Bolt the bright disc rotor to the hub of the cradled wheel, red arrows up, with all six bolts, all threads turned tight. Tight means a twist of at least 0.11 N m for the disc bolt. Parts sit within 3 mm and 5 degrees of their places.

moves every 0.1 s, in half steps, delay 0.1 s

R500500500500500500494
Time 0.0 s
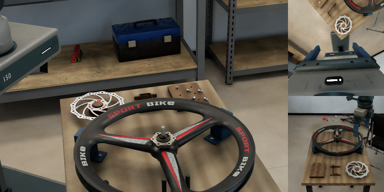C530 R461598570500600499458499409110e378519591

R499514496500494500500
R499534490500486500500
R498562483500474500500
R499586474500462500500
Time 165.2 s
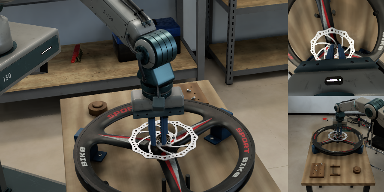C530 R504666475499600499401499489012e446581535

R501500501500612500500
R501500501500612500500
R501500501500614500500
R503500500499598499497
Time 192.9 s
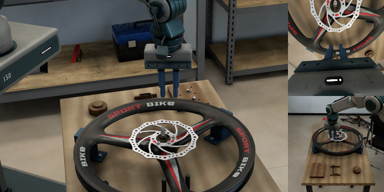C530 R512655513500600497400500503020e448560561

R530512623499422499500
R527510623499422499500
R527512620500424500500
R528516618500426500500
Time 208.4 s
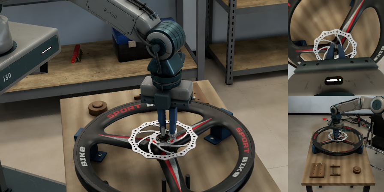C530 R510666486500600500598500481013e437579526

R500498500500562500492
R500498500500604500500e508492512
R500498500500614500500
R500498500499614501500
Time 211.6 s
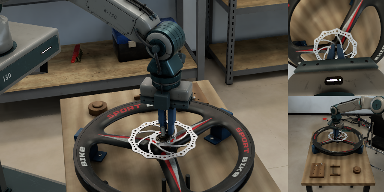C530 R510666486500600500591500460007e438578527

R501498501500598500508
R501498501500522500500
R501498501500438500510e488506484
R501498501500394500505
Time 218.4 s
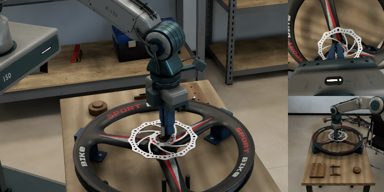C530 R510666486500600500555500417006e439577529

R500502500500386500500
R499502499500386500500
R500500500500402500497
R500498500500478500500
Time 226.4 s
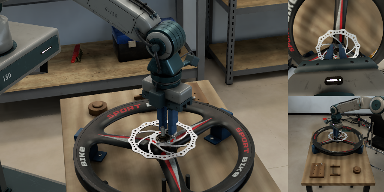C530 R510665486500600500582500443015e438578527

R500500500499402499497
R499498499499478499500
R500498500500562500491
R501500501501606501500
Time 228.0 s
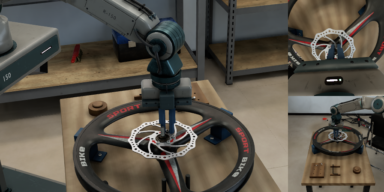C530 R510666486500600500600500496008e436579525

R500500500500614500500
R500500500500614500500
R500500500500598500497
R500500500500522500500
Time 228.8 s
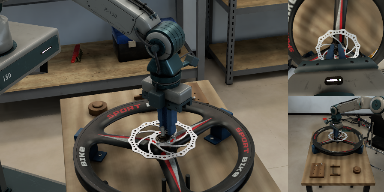C530 R510666486500600500582500443013e438578527

R500500500500402500496
R500498500500478500500
R500500500500560500492
R500500500500604500500
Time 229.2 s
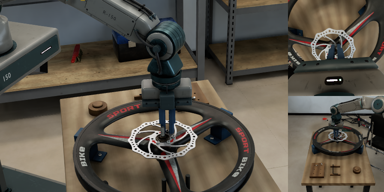C530 R510666486500600500600500496008e436579525

R500500500500614500500
R500500500500614500500
R500500500499598501509
R500500500500522500500
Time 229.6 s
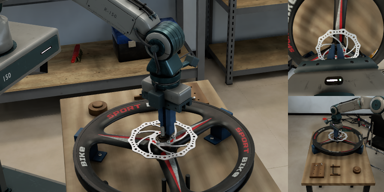C530 R510666486501600500568499426007e438577528

R500500500500440500510
R500500500500396500505
R500498500500386500500
R500500500500386500500
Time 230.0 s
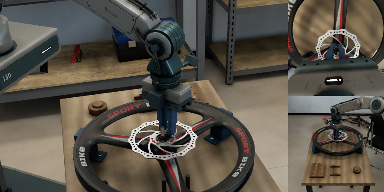C530 R510666486500600500582500443012e438578528

R500500500500394500500
R500500500500432500500
hold
R500500500500496500500
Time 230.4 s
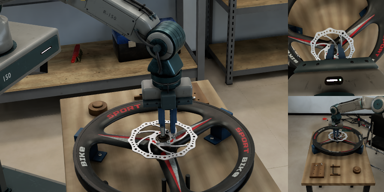C530 R510666486500600500600500509012e436579525

R500500500
hold
R499500501500508500497
R500500500500546500500
R500500500500588500489
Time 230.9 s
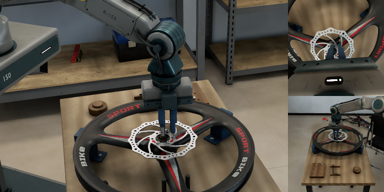C530 R510666486500600500600500509011e436579525

R500498500500610500500
R500498500500614500500
R500498500500614500500
R500498500500598500497
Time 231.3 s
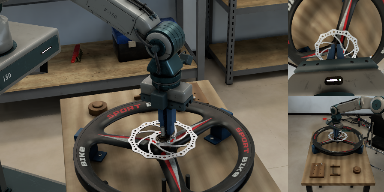C530 R510666486500600500581500441007e438578528

R500498500500522500500
R500498500500438500505
R500498500500394500500
R500502500500386500500
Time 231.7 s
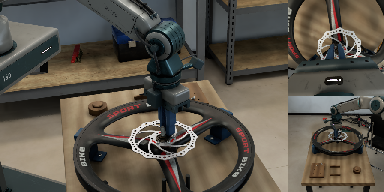C530 R510666486500600500568500427012e439577529

R500502500500386500500e483512478
R499500501500402500497
R499498499500478500500
R500500500500562500491
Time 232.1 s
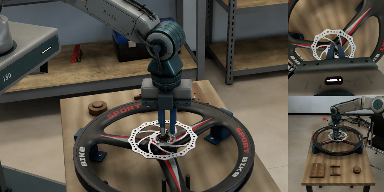C530 R510666486500600500600500497008e436579525

R500500500500606500500
R500500500500614500500
R500500500500614500500
R500500500499598501509
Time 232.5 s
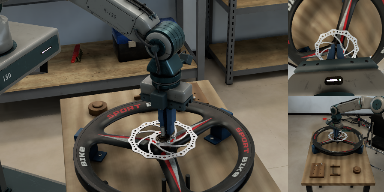C530 R510666486500600500581500441007e438578527

R500500500500522500500
R500500500500438500510
R500500500500394500505
R500500500500386500500
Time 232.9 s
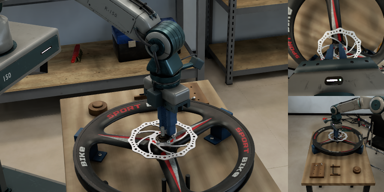C530 R510666486500600500569500427017e438577528

R501500501500386500500
R500500500500402500497
R500500500500478500500
R500500500500562500491
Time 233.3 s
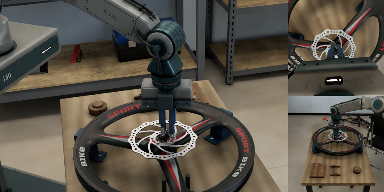C530 R510666486500600500600500497009e436579525

R500500500500606500500
R500500500500614500500
R500500500500614500500
R500500500500598500497
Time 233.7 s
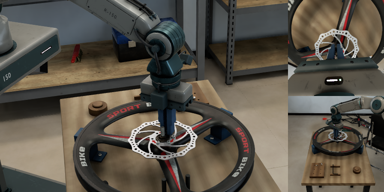C530 R510666486500600500581500441007e438578527

R500500500500522500500
R500500500500438500505
R500500500500394500500
R500500500500386500500
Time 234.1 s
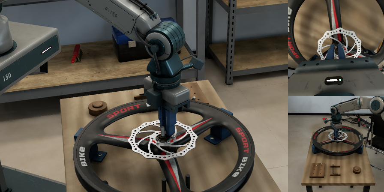C530 R510666486500600500569500427012e439578528

R500500500500386500500
R500500500499402499497
R500498500499478499500
R500498500500562500492
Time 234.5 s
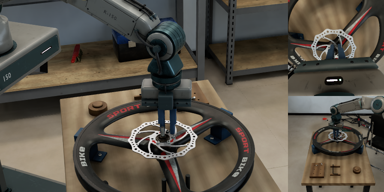C530 R510666486500600500600500497008e436579525

R500498500500606500500
R500498500500614500500e508494512
R500498500500614500500
R500498500501598501509
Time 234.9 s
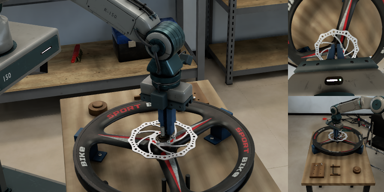C530 R510666486500600500581500442007e438578527

R500498500500522500500
R500498500500438500510
R500498500500394500505
R500502500500388500500
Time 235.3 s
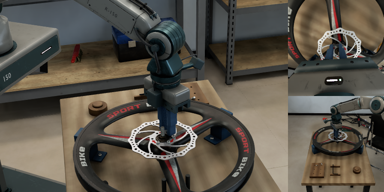C530 R510665486500600500569500427017e438578528

R500502500500388500500
R500500500501402499497
R500500500501476499500
R500500500500560500491
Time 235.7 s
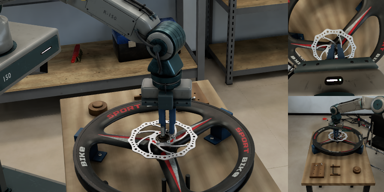C530 R510666486500600500600500497009e436580525

R501500501499604501500
R501500501499614501500
R501500501500614500500
R501500501500600500500
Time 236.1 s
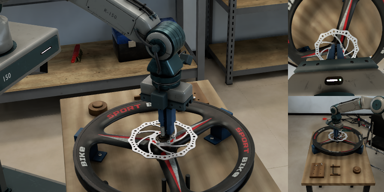C530 R510666486500600500581500442006e438578527

R501500501500522500510
R501500501500438500506
R500500500500394500500
R499500499500386500500
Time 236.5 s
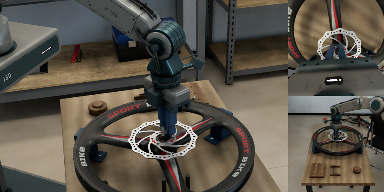C530 R510666486500600500569500427012e439578528

R499500499500386500500
R500500500501394499500
R500500500501432499500
hold
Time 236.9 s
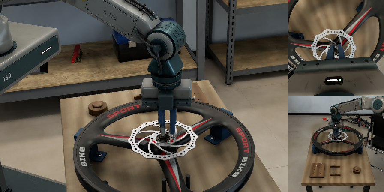C530 R510666486500600500600500500012e436580525

hold
hold
R500500500500546500497
R500500500500592500488
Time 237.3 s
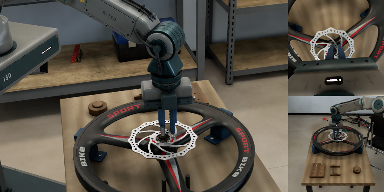C530 R510666486500600500599500511012e436580524

R500498500499612501500
R500498500499612501500
R501498501500614500500
R500500500500598500500
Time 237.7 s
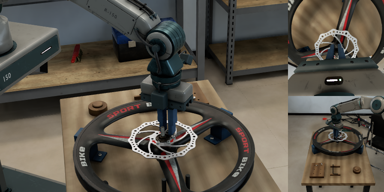C530 R510666486500600500581500442012e438578528

R500500500500522500500
R500500500500438500506
R500500500500396500500
R500500500500386500500
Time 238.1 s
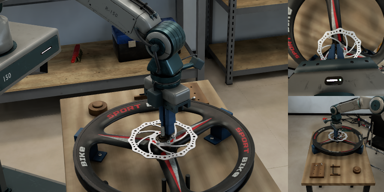C530 R510666486500600500569500427012e439578529

R499500501500386500500
R497500500500402500497
R499500499500478500500
R501500499500562500491
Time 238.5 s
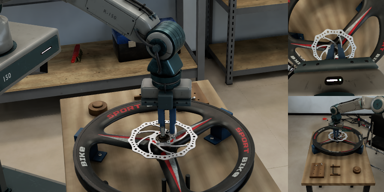C530 R510666486500600500600500497008e436579525

R501500499500604500500e508496509
R500500500500614500500
R500500500500614500500
R500500500500598500500
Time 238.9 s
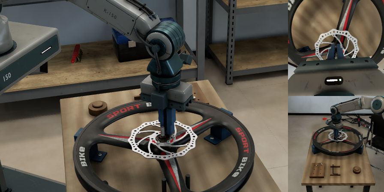C530 R510666486500600500581500442006e438578527

R500500500500522500500
R500500500500440500510
R500500500500396500506
R500500500500386500500
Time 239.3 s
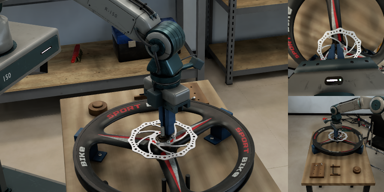C530 R510666486500600500569500427016e438578528

R500500500500386500500
R500500500500402500497
R500500500500478500500
R500500500500562500491
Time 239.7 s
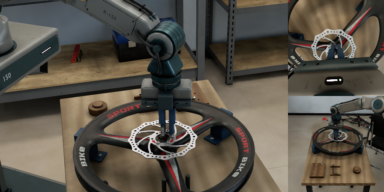C530 R510666486500600500600500497008e436580525

R500500500500604500500
R501500501500612500500
R501500501500614500500
R501500501500600500497
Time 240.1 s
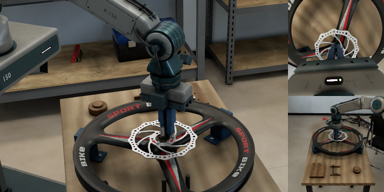C530 R510666486500600500582500442006e438578527

R501500501500522500500
R500500500500438500506
R500500500500394500500
R499500499500386500500
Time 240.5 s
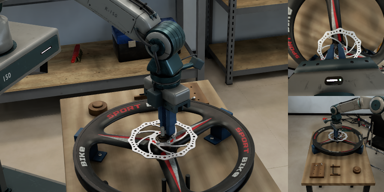C530 R510666486500600500569500427012e439578528

R500500500500386500500
R500500500500402500497
R500500500500478500500
R500498500500562500490
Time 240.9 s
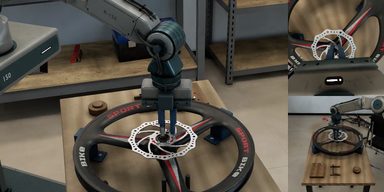C530 R510666486500600500600500498009e436579525

R500498500500606500500
R501498501500614500500
R501498501500614500500
R500498500500598500497
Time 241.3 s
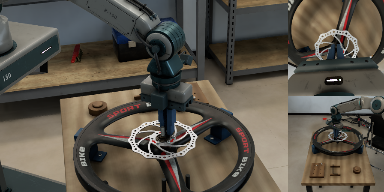C530 R510666486500600500581500441007e438578527

R500498500500522500500
R500498500500438500505
R500498500500394500500
R500500500500386500500
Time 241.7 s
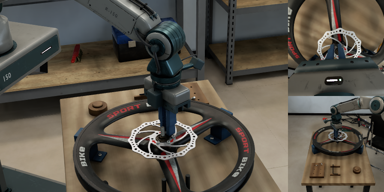C530 R510666486500600500569500427012e439578528

R500502500500386500500
R500500500499402499497
R499500499499478499500
R500500500500562500490e501498504
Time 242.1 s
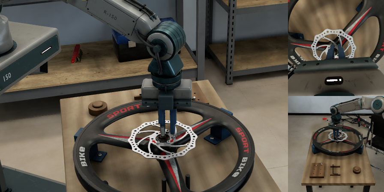C530 R510666486500600500600500498010e436579525

R501500501501606501500
R500500500500614500500
R501500501500614500500
R500500500500598500497
